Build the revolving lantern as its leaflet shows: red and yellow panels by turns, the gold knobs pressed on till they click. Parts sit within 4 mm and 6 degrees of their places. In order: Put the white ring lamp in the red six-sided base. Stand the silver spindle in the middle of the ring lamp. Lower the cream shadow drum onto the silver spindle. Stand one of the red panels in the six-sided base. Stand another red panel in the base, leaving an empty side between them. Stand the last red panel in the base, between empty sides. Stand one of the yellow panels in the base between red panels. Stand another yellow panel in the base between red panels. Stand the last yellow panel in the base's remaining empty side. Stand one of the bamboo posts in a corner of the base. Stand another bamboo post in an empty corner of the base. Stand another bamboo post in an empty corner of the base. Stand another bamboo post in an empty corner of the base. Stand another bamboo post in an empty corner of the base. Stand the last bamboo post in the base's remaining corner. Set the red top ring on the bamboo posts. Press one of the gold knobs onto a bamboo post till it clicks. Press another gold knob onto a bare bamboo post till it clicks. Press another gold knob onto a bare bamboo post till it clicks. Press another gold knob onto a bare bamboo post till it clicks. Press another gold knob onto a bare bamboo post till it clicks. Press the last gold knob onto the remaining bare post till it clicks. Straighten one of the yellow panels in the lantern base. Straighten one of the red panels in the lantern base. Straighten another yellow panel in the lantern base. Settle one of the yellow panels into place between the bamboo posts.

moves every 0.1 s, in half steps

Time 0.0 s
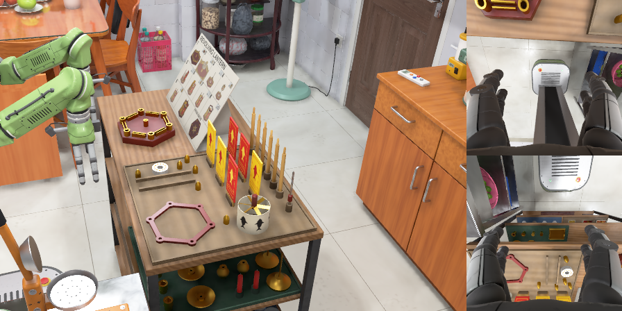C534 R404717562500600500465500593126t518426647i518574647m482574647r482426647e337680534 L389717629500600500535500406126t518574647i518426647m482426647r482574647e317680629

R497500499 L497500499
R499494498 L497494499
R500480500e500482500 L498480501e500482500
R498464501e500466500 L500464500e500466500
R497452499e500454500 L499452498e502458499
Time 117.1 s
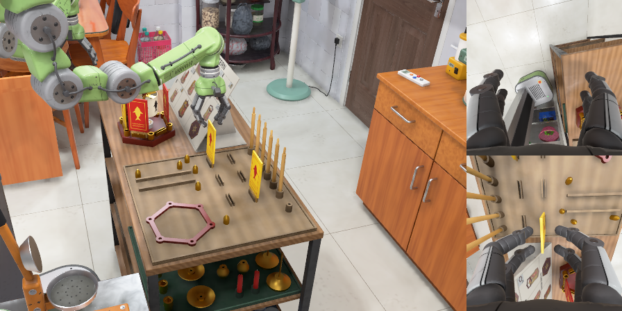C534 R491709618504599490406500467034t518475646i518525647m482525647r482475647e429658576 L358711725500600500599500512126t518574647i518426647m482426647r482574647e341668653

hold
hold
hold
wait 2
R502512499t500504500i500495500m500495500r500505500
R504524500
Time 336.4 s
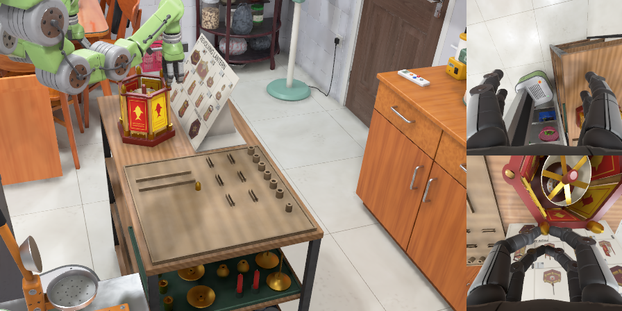C534 R457699665500600506465495594009t518489645i518514645m482506645r482497646e420652596 L357711725500600500599500512126t518574647i518426647m482426647r482574647e341669653

R499522494
hold
hold
R500510496
R500500496
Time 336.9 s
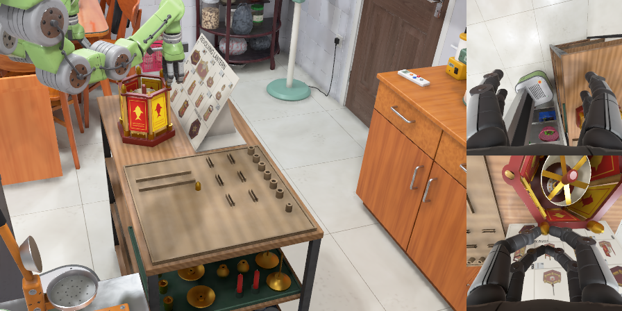C534 R457699665500600505465495594009t518489645i518514645m482506645r482497646e420652597 L358711725500600500599500512126t518574647i518426647m482426647r482574647e341669653

R500494496
R499488494
R497486495
R498488497
hold
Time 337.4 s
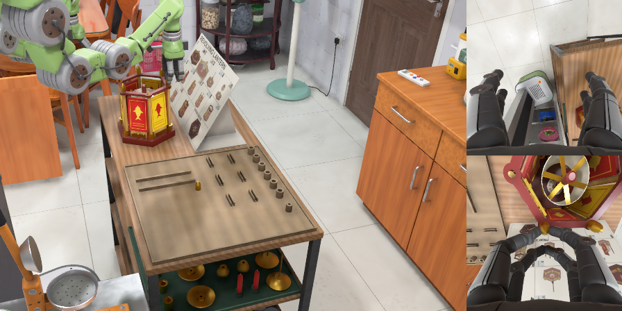C534 R457697665500600505465495594009t518489645i518514646m482506645r482497646e419651596 L358711725500600500599500512126t518574647i518426647m482426647r482574647e341669653

hold
hold
R501502497t500528483i500460473m500461471r500539468
R500508496t500522488i500467481m500468479r500533477
Rt500518491i500472486m500474484r500527482
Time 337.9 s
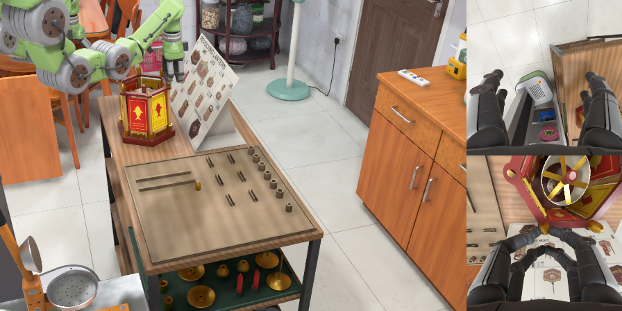C534 R457698665500600505465495594009t518489645i518514646m482506645r482497646e419652596 L358711726500600499599500512126t518574647i518426647m482426647r482574647e341669653

Rt500515493i500476489m500477487r500524486
Rt500513494i500480491m500480490r500521488
Rt500512495i500482492m500482491r500519490
Rt500509497i500487495m500487494r500514493
Rt500503499i500495499m500495498r500505498
R501494497t500500499i500501500m500500499r500500499
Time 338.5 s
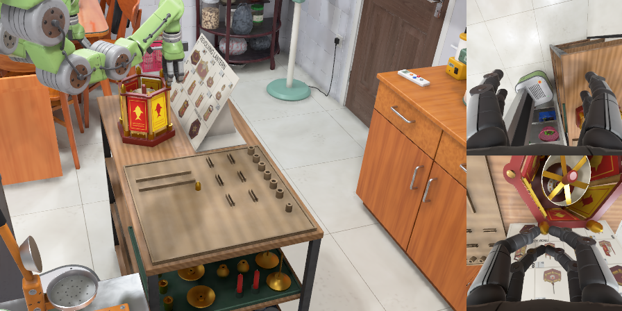C534 R457698665500600505465495594012t518487646i518515646m482507646r482496647e419652596 L358711725500600500599500512126t518574647i518426647m482426647r482574647e341669653

R500480496t500499500i500501500m500501500r500499500
R500466493t500499499i500501499m500501499r500499499
R502464480t500496500i500503500m500505500r500496500
R506470464498502501500t500490500i500510500m500512500r500484500
R513474438495508503500t500491501m500513501r500484501
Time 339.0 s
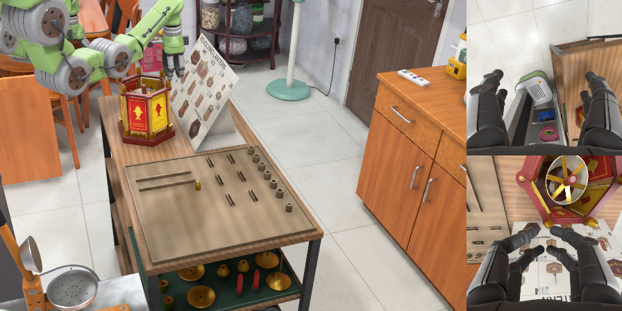C534 R458691662500600505466495594021t518482646i518519646m482513646r482490646e420649594 L358711726500600499599500512126t518574647i518426647m482426647r482574647e341669653

R521476416495514503500t500495500i500505500r500487500
R528492405497518502500t500499500i500500501
R531508403498522501500i500499500
R537524404499526498500i500499500m500501500
R540532405499530498500
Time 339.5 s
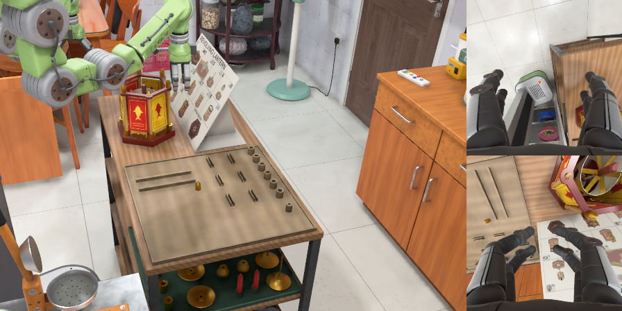C534 R466690638500600504483496598030t518477646i518523647m482522647r482477647e419653580 L358711725500600499599500512126t518574647i518426647m482426647r482574647e341669653

R542536405498528501500e497524450
R541536406498524501500e498518454
R534538403495520503500
R527540403495516503500
R522546406496514500500
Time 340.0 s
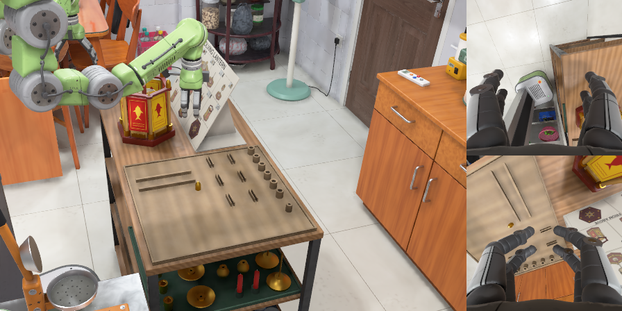C534 R476699616499600503503498600030t518477646i518523647m482523647r482477647e418659567 L358711725500600499599500512126t518574647i518426647m482426647r482574647e341669653

R518556411497512499500
R518564416499508498500
R520570419500506496500
R522574425498504497500
R526576432
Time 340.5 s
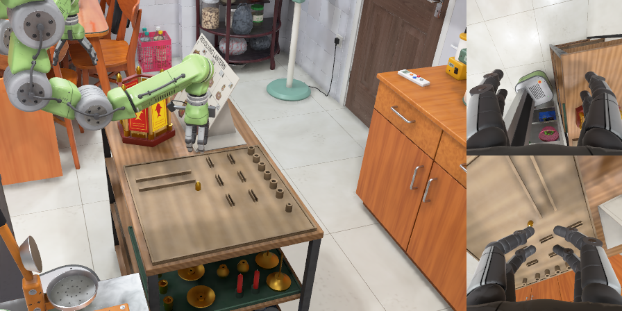C534 R483719591500600501512499599030t518477646i518523647m482523647r482477647e414669557 L358711725500600500599500512126t518574647i518426647m482426647r482574647e341669653

R523574443499502498500
R517570456499504498500
R512558474497506499500
R506546487498508501500
R501526494
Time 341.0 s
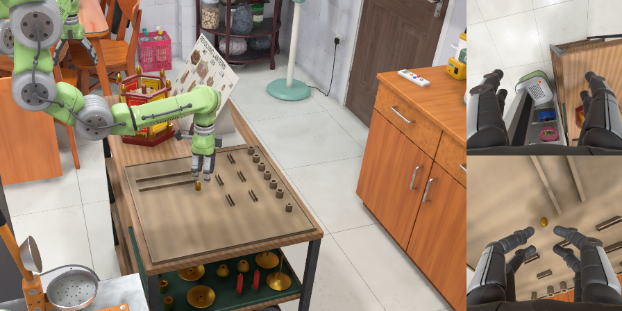C534 R488736581499600500516500599030t518477646i518523647m482523647r482477647e415675555 L358711725500600500599500512126t518574647i518426647m482426647r482574647e341669653

R499512498
R497506499
R497504499
R499502498
hold
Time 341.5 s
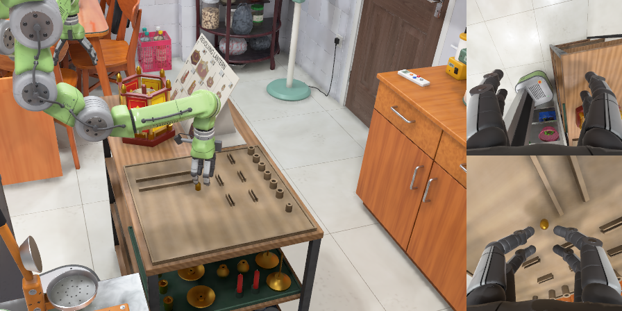C534 R487738581500600500517500599030t518477646i518523647m482523647r482477647e415675555 L358711725500600500599500512126t518574647i518426647m482426647r482574647e341669653

hold
hold
R500512500
R502526499
R502530499
R501524497
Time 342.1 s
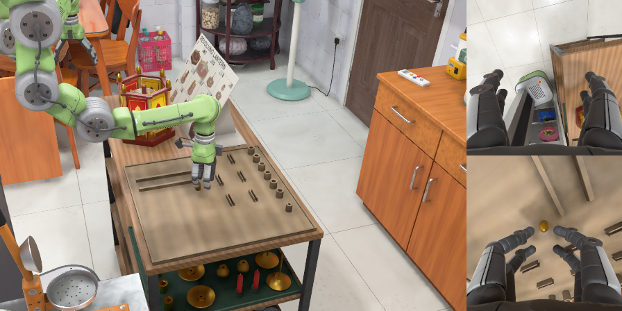C534 R488743581500600500517500599030t518477646i518523647m482523647r482477647e416676555 L358711725500600500599500512126t518574647i518426647m482426647r482574647e341669653

R499514498
R497504499
hold
hold
hold
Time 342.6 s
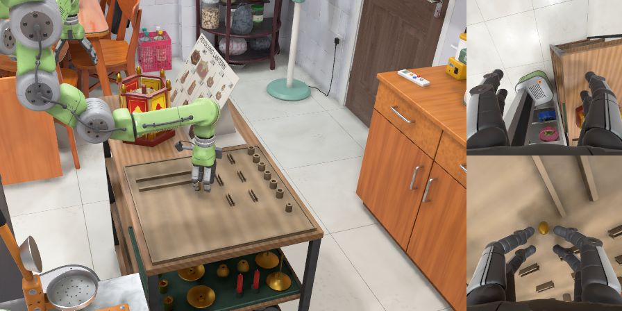C534 R488745581500600500517500599030t518477646i518523647m482523647r482477647e415677555 L358711725500600500599500512126t518574647i518426647m482426647r482574647e341669653

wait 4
Rt500504500i500495500m500495500r500505500
hold
Rt500504500i500495500m500495500r500505500
Rt500504500i500495500m500495500r500505500
Rt500504500i500495500m500495500r500505500
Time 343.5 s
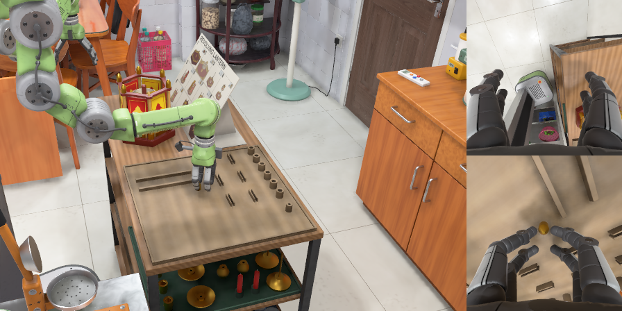C534 R488745581500600500517500599020t518482646i518517647m482517647r482483647e415677555 L358711725500600500599500512126t518574647i518426647m482426647r482574647e341669653

Rt500504500i500495500m500495500r500505500
Rt500504500i500495500m500495500r500505500
Rt500499500i500499500m500495500r500505500
Rm500495500r500505500
Ri500500499m500495500r500505500
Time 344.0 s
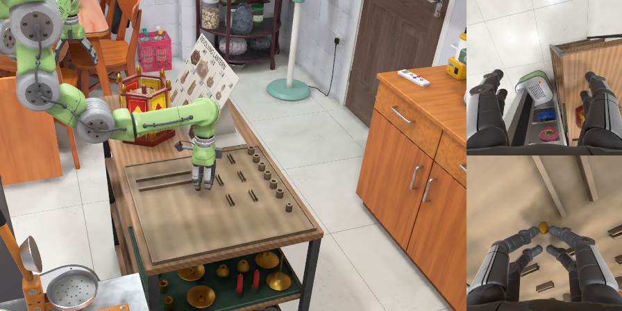C534 R488745581500600500517500599015t518484647i518515647m482510647r482490647e415677555 L358711725500600500599500512126t518574647i518426647m482426647r482574647e341669653

Rm500495500r500505500
Rt500501500i500498499m500498499r500501499
Rt500506498i500490497m500492496r500508496
Rt500512496i500482493m500485492r500515492
Rt500512495i500482493m500484492r500516492
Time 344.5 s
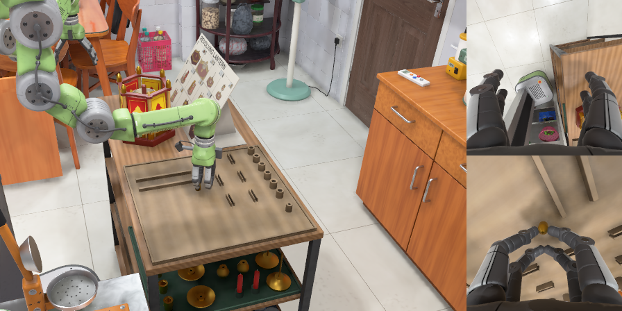C534 R488745581500600500517500599012t518485646i518512646m482506646r482494646e415677555 L358711725500600500599500512126t518574647i518426647m482426647r482574647e341669653

Ri500484493
R497492499t500512495i500484493r500516492
R496476500500502500500i500483493m500484492
R490458511498506501500t500512495i500483492
R480442532499510503500i500482492
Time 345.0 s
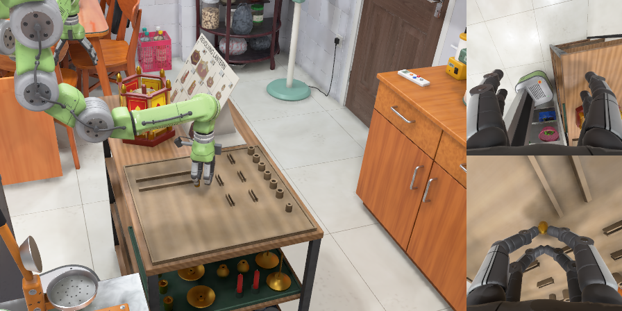C534 R487740582500600499519501598011t518485646i518512646m482505646r482494645e415676555 L358711725500600500599500512126t518574647i518426647m482426647r482574647e341669653

R471438556499514503500t500513495m500483491r500517491
R468442577498514501500
R465442583500512500500e503476527
R463438580500514500500
R457434574499516503500
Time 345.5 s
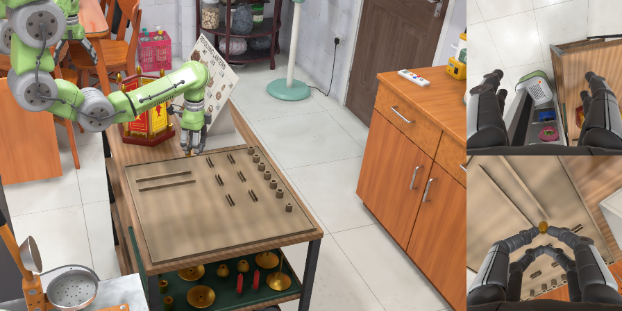C534 R478724601499600499531502595010t518485646i518512646m482505646r482494645e413671561 L358711725500600500599500512126t518574647i518426647m482426647r482574647e341669653

R455430571499516506500
R454430569496516505500
R450434571497518502500
R446436572500520500500e497462533
R442436567503520498500e489456524
